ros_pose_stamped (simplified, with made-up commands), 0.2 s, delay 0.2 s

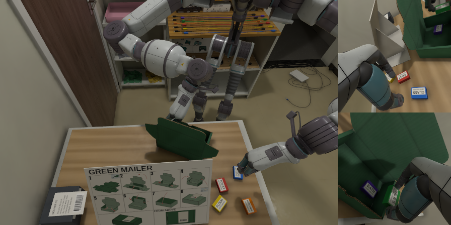R 636 -116 126, 0 -41 -91, 100 1 -1, 28, tips 21 25 153, 22 91 154, 9 55 79. L 731 241 149, -1 0 -100, -62 78 1, 29, tips 22 -24 153, 22 -92 154, 9 -54 92. Base. Camera 1091 73 818, -56 -24 -79, -40 91 1
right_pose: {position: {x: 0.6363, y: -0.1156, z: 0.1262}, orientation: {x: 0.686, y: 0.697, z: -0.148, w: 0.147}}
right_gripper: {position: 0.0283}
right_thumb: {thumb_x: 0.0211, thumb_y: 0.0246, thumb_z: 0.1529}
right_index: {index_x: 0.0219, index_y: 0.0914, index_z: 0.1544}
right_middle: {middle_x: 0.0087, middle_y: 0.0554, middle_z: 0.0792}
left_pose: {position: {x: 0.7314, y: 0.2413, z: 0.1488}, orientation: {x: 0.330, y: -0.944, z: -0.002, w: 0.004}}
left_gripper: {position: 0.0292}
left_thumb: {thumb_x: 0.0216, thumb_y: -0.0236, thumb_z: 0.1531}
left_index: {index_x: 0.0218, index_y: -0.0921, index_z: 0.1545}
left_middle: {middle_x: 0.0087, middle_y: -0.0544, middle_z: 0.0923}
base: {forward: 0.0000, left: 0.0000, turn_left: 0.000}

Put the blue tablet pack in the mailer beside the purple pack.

right_pose: {position: {x: 0.6553, y: -0.0938, z: 0.0610}, orientation: {x: 0.691, y: 0.689, z: -0.155, w: 0.153}}
right_gripper: {position: 0.0130}
right_thumb: {thumb_x: 0.0223, thumb_y: 0.0408, thumb_z: 0.1500}
right_index: {index_x: 0.0241, index_y: 0.0755, index_z: 0.1515}
right_middle: {middle_x: 0.0088, middle_y: 0.0554, middle_z: 0.0791}
left_pose: {position: {x: 0.7487, y: 0.2377, z: 0.1174}, orientation: {x: 0.222, y: -0.975, z: -0.003, w: 0.002}}
left_gripper: {position: 0.0293}
left_thumb: {thumb_x: 0.0208, thumb_y: -0.0236, thumb_z: 0.1531}
left_index: {index_x: 0.0213, index_y: -0.0912, index_z: 0.1544}
left_middle: {middle_x: 0.0087, middle_y: -0.0545, middle_z: 0.0923}
base: {forward: -0.0001, left: 0.0000, turn_left: 0.000}
